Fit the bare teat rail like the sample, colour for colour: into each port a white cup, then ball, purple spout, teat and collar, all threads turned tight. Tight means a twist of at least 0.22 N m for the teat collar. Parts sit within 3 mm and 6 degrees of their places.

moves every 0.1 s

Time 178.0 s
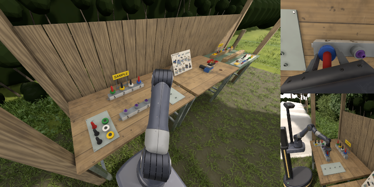C542 R540661421500600500431500428055e529563347

R500499499500552500500
R500499499500552500500
R500499499500548500500
R500499499500530500500
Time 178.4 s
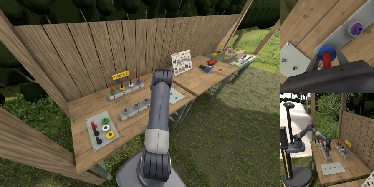C542 R540661421500600500400500491055e529563347

hold
hold
hold
R500499499500492500510
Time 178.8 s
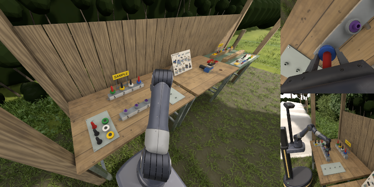C542 R540661421500600500400500493055e529563347

R500499499500481500509
R500499499500467500500
R500499499500455500500
R500499499500450500500
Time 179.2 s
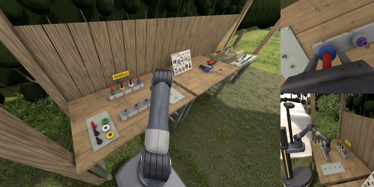C542 R540661421500600500418500442064e529563347

R500499499500449500500
R500499499500448500500
R500499499500448500500
R500499499500448500500
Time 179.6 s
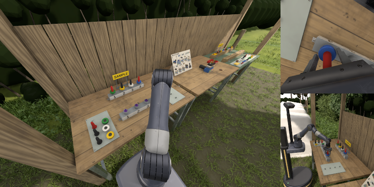C542 R540661421500600500483500401064e529563347

R500499499499450500500
R500500499499449500500
R500500499500448500500
R500499499500449501500
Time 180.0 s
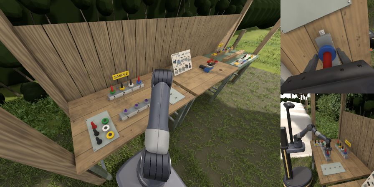C542 R540661421500600500557500418064e529563347

R500499499500449501500
R500499499500449500500
R500499499500449500500
R500499499500449500500
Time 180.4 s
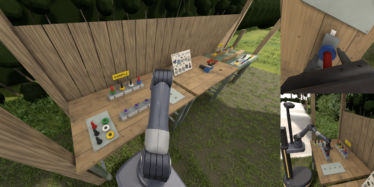C542 R540661421500600500598500481064e529563347

R500499499500448500500
R500499499500448500500
R500499499500449500500
R500500499500449500500
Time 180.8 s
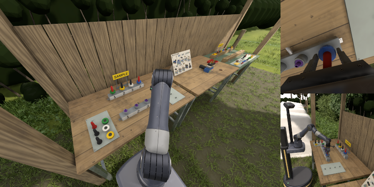C542 R540661421500600500583500556064e529563347

R500499499500449500500
R500499499500449500500
R500499500500449500500
R500500499500448500500
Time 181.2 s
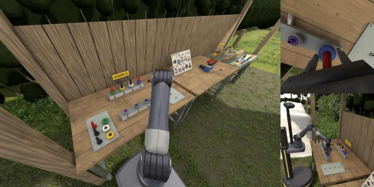C542 R540661421500600500519500598064e529563347

R500500499500452500500
R500499499500470500500
hold
hold
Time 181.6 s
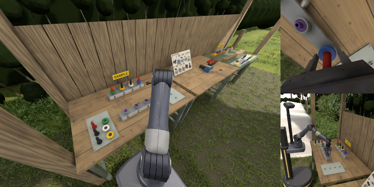C542 R540661421500600500483500599064e529563347

hold
R500499499500507500483
R500499499500516500500
R500499499500531500500
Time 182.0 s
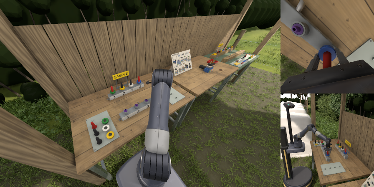C542 R540661421500600500501500600055e529563347

R500499499500544500500
R500499499500550500500
R500499499500552500500
R500499499500551500500
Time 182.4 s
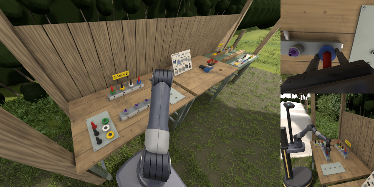C542 R540661421500600500569500572055e529563347

R500499499500552500500
R500499499500552500500
R500499499500551499500
R500499499500551499500
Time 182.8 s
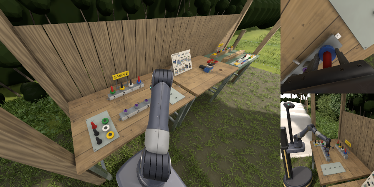C542 R540661421500600500600500503055e529563347

R500499499500552499500
R500499499500552499500
R500499499500551499500
R500499499500551499500
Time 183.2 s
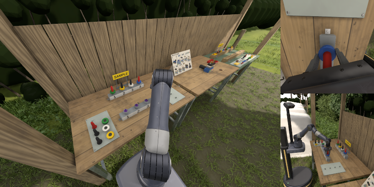C542 R540662421499600500573501431055e529563347

R500499499500551499500
R500499499500552499500
R500499499499552499500
R500499499499552500500
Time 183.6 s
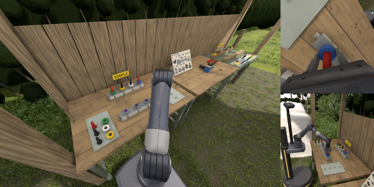C542 R540662421500600501503501400055e529563347

R500499499499551500500
R500499499499552500500
R500499499499552500500
R500499499499552500500
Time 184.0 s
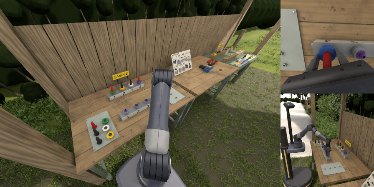C542 R540662421500600500431500427055e529563347

R500499499500552500500
R500499499500552500500
R500499499500548500500
R500499499500530500500
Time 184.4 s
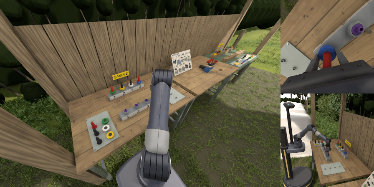C542 R540662421500600500400500491055e529563347

hold
hold
hold
R500499499500492500510
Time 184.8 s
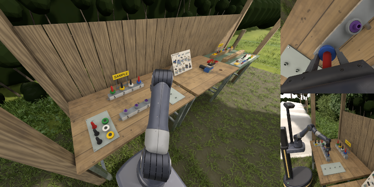C542 R540662421500600500400500493055e529563347

R500499499500481500509
R500499499500467500500
R500499499500455500500
R500500499500450500500
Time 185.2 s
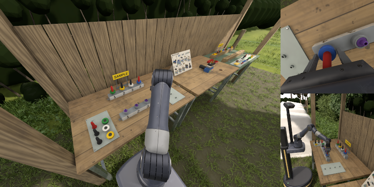C542 R540662421500600500419500442064e529563347

R500500499500449500500
R500499499499449500500
R500499499499448500500
R500499499500448501500
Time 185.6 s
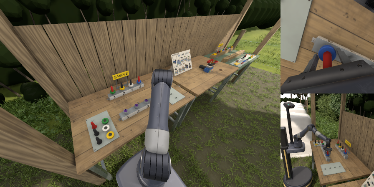C542 R540662421500600500483500401064e529563347

R500499499500449501500
R500499499500449500500
R500500499500449500500
R500499499500449500500
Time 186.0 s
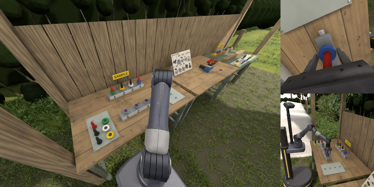C542 R540662421500600500557500418064e529563347

R500499499500449500500
R500499500500448500500
R500499499500449501500
R500499499500449501500
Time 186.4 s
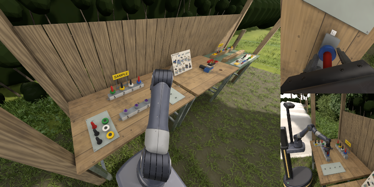C542 R540662421500600500598500482064e529563347

R500499499500450500500
R500500499500449500500
R500500499500449500500
R500499499500449500500
